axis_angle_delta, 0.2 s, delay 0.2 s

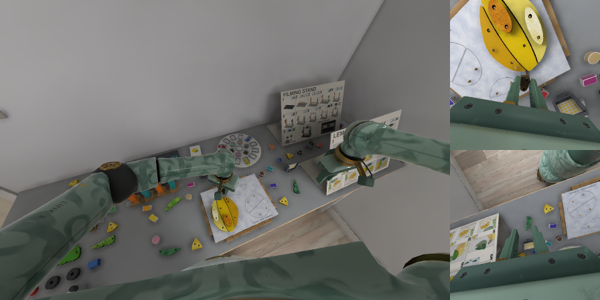R 327 -400 192, 0 -1 -100, -13 99 -1, 28. L 394 -45 58, 0 0 -100, 53 85 0, 19. Base. Head -8 50. Camera 113 -11 667, 64 -9 -77, -14 -99 0

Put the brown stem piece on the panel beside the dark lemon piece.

right position: 0.0 0.0 0.0
left position: 0.0 0.0 -0.5; rotation: -0.61 -0.43 -0.67 0.1; gripper: 0.8
base: 0.0 0.0 0.0
